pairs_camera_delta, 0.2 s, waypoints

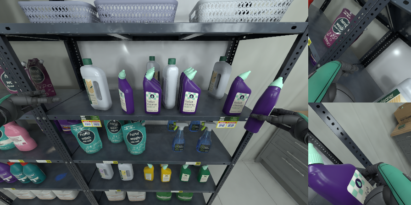R 423 42 406, -41 -18 89, 90 -19 38, 78, tips 15 1 125, 21 94 126, 3 94 126, -13 92 121, -27 91 108. L -404 -25 397, 46 -26 85, 89 22 -41, 96, tips 15 17 120, 21 -110 122, 4 -111 122, -12 -112 119, -28 -109 99. Base. Camera 299, 0 -89 -46

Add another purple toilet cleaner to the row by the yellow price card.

R: position x=+0 y=-13 z=+17 rotation rx=+0.0 ry=+8.4 rz=+4.4 grip=-15 thumb thumb_x=+2 thumb_y=+26 thumb_z=-1 index index_x=+0 index_y=-12 index_z=+1 middle middle_x=+1 middle_y=-10 middle_z=+0 ring ring_x=+1 ring_y=-6 ring_z=+0 little little_x=-1 little_y=+1 little_z=+0 | L: position x=+1 y=+11 z=-26 rotation rx=-2.5 ry=+6.9 rz=+5.2 thumb thumb_x=-1 thumb_y=+1 thumb_z=+0 index index_x=+0 index_y=-2 index_z=-1 middle middle_x=+0 middle_y=+0 middle_z=+0 ring ring_x=+0 ring_y=+0 ring_z=+0 little little_x=+0 little_y=+0 little_z=+0 | base forward=+0 left=+0 turn_left=+0.0
